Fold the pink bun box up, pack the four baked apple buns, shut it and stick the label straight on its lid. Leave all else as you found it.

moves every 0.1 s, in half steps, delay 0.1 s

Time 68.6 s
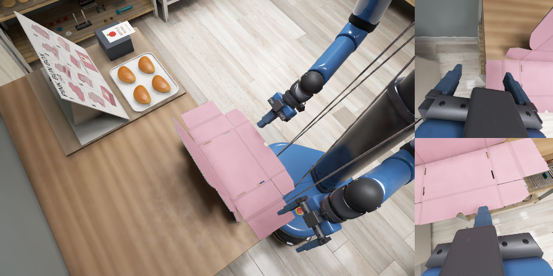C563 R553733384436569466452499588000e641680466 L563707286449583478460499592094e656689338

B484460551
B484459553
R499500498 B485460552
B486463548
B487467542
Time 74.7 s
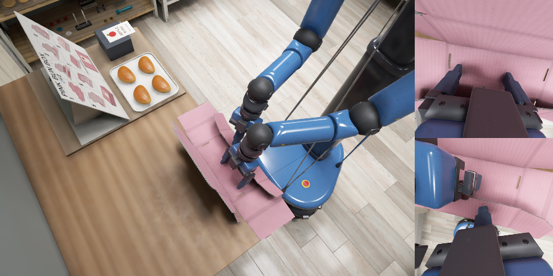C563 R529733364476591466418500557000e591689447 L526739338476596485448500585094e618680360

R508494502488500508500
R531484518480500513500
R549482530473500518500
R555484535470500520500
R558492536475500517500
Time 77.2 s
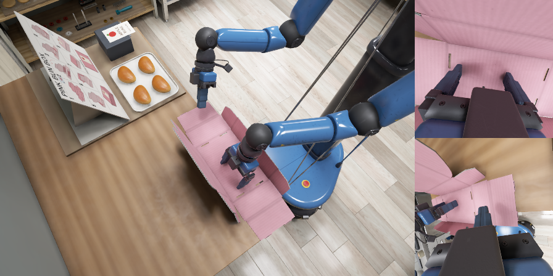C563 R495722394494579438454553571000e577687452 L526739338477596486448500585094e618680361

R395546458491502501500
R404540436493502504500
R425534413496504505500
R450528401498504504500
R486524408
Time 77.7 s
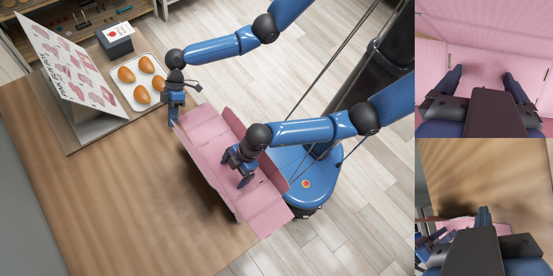C563 R471732378492574433456558569000e551674443 L526739338477596486448500585094e618680360

R513520426
R516512456
hold
hold
hold
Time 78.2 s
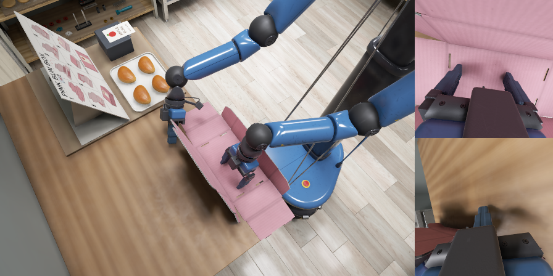C563 R472735365491574433456557569000e547670435 L526739338477596486448500585094e618680361

hold
hold
R498504497
hold
R499504498
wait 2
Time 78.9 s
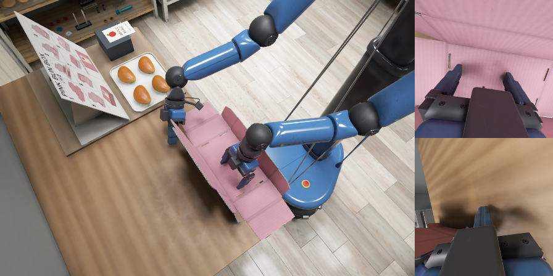C563 R473735365491574433456557569000e548670435 L526739338477596486448500585094e618680361

hold
R521502520499496496500
R544504540499494491500
R557504546501494490500
R563504537502494492500
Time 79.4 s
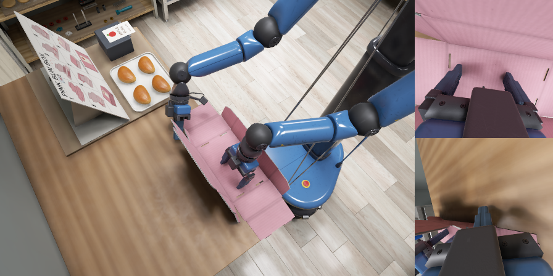C563 R479736371496574433456559568000e552674439 L526739338477596486448500585094e618680361

R567504513503494493500
R569504488507496496500
R566504473511498502500
R563504465512498507500
R556504458512498507500
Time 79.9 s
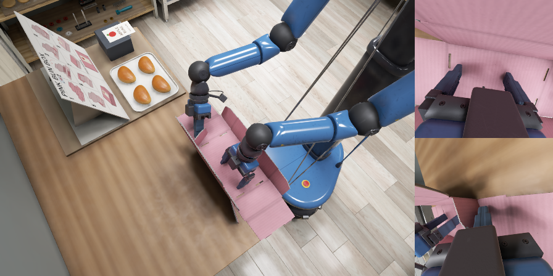C563 R498736371499578438455555570000e568683443 L526739338477596486448500585094e618680360

R545504448508500504500
R520502436504500502500
R500502435
R493502457
R493502490
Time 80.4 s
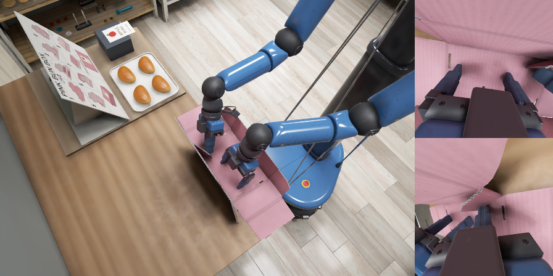C563 R506736356497581442453550573000e572683438 L526739338477596486448500585094e618680361

R488502537
R481502575496500498500
R461502589492500496500
R445500587490500492500
R453498592490500492500
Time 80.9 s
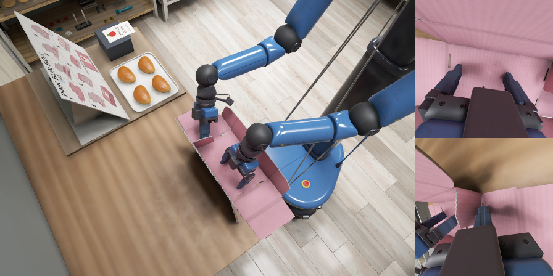C563 R500736371498579438454554570000e572684443 L526739338476596486448500585094e618680360

R475498599
R512498600513500506500
R543496594532498515500
R571498580533496514500
R584502564527496508500
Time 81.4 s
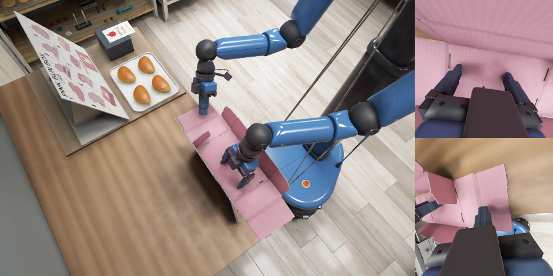C563 R500735396497583444452548574000e578687452 L526739338477596486448500585094e618680360

R591508545520498501500
R594514521512498497500
R587514475
R564510438503498498500
R505508443
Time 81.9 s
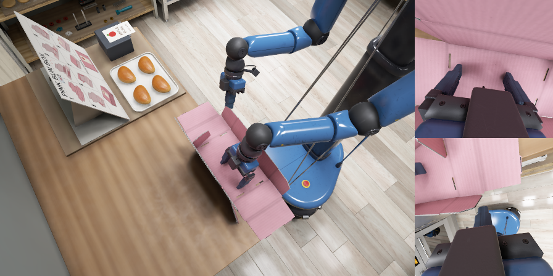C563 R527736402496590458449534579000e601690459 L526739338476596485448500585094e618680360

R451504466501498497500
R440502461505496489500
R453502445508494483500
R472502430507492481500
R485504423505492479500
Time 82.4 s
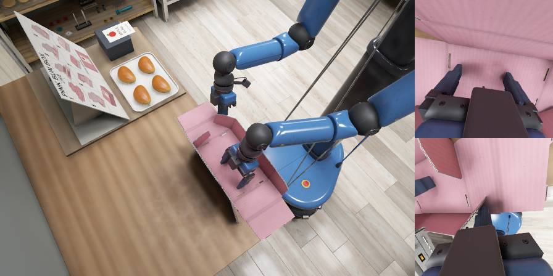C563 R518737389505592462449536578000e586689451 L526739338477596486448500585094e618680360

R502504424503492479500
R519502432501494480500
R544500451500496486500
R560500472
R543502488
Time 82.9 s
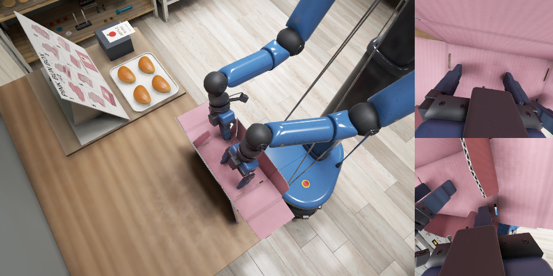C563 R524737372523591465451542576000e574684440 L526739338477596486448500585094e618680361

R506502498 L508520502501502497500
R462502516498500501500 L511478505498498501500
R432500536499502506500 L513428506494494506500
R445482558500506514500 L521392505488494518500
R476460572500508522500 L541392507485498524500
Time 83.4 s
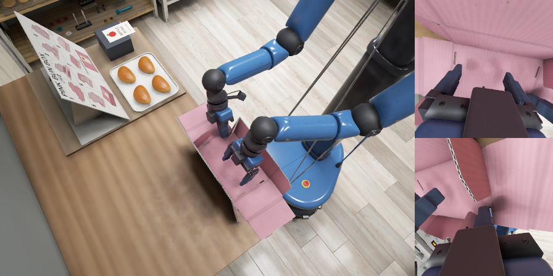C563 R518737376519591464450541577000e574685441 L527729338473595482446500584094e621682362

R495432547502508532500 L557410488488500525500
R499414506503508541540 L561434459494500523460
R494422473507510546540 L551470422507500517460
R490440453511510548540 L535496397521500513460
R503462428513506544540 L524506388529500512500
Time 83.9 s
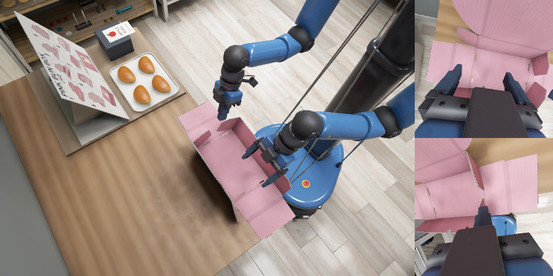C563 R516718381483593467446519582000e585688447 L542712328455587480446491584089e638688363

R518484408512502535540 L521512392532500512460
R520516407513500516540 L517524400533502514460
R514546421514500496540 L514540406536504514460
R504570445513500484540 L504554413537504516460
R495586467513500479535 L491562422534502515461
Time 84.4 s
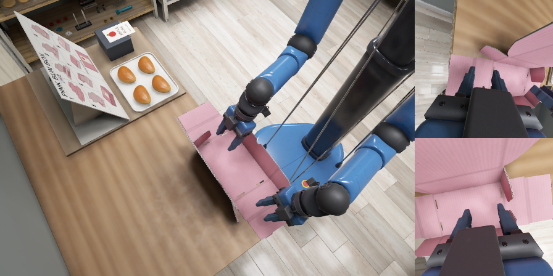C563 R519719360466591478446500584059e584686436 L546717302445583507450461578039e637686349

R489580483509500482500 L456558438522500512500
R487566492506500487500 L419548455507496507500
R492546498 L400536480499496506500
R498530501 L397528504496496505500
R502520503 L419520530
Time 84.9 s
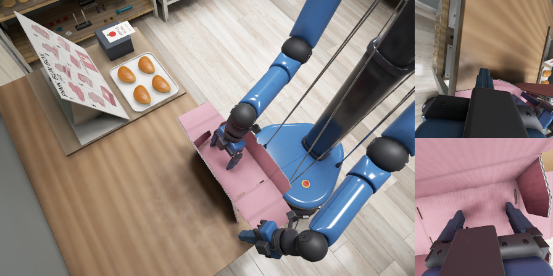C563 R517739354478597486446500584094e577682427 L528733286436574520455443569000e623675331

R502528503 L443516548
R502530503 L467514537
L484508513
hold
hold
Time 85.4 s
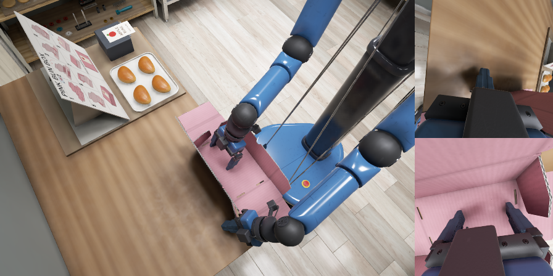C563 R517739354477596485446500584094e577681427 L518735294435574519455444569000e615670332

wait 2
L495504496
L494506494
L493504493
hold
L496504498
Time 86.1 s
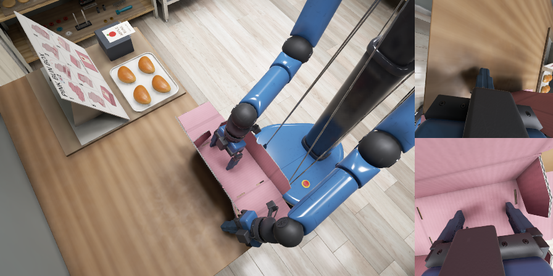C563 R517739354477596485446500584094e577681427 L518735293435574519455444569000e614669331

hold
L500504500
L527504508504502499500
L557504520508506497500
L567504532509508496500
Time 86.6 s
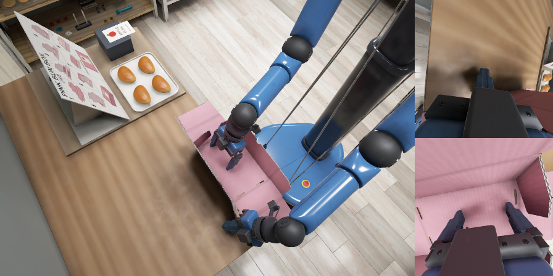C563 R517739354477596485446500584094e577681427 L521735294436574520456443569000e617672332

L561506541508506494500
L544506555507506493500
L526506567503506493500
L510506573494504492500
L499506573489500491500
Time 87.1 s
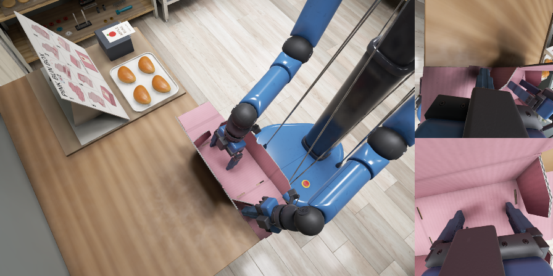C563 R517739354477596485446500584094e577681427 L535735308441576527457441568000e630682343

L485504570489500491500
L471504565493500493500
L449504546
L437504528499502498500
L455502511
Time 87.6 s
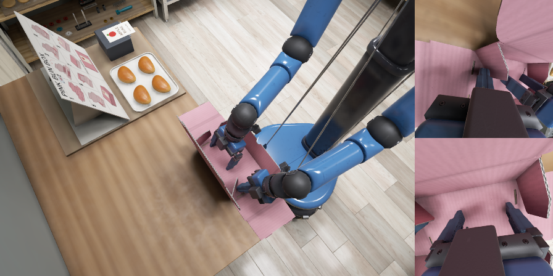C563 R517739354477596485446500584094e577681427 L530736326446581521453450573000e631685352

L488502496500500500500
L529502476501500502500
L558502454504500502500
L561504430508500504500
L555502413512500507500
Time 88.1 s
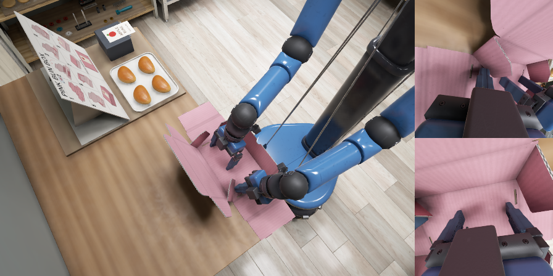C563 R517739354477596485446500584094e577681427 L532736323445581522454449573000e632685352

L562500417511500505500
L576498434
L591496468491500489500
L601496500476502478500
L599500530473504475500
